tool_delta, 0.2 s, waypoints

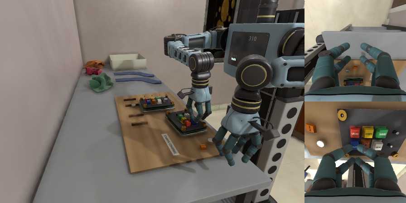R 184 338 630, 6 100 3, -36 -1 93, 9, tips 19 -13 131, 19 11 130, -19 6 130, -19 -6 130. L 214 312 374, 0 100 0, -96 0 -26, 24, tips 18 20 131, 19 -20 131, -19 -19 131, -19 20 131. Base. Camera 403, 0 39 92, 100 0 0

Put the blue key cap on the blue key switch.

R501500500500500500499t500500500i500500500 L500500500t500500500i500500500m500501500r500500500 B500500500
